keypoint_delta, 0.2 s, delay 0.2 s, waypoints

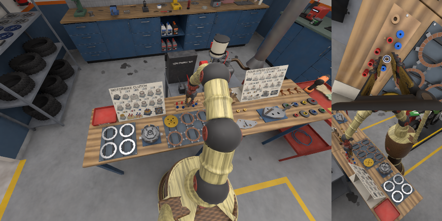R 209 891 674, 0 100 1, 70 1 -72, 26. Base. Camera 926, 0 83 56, 100 0 0

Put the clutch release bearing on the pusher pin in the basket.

R479464482508501492497500502
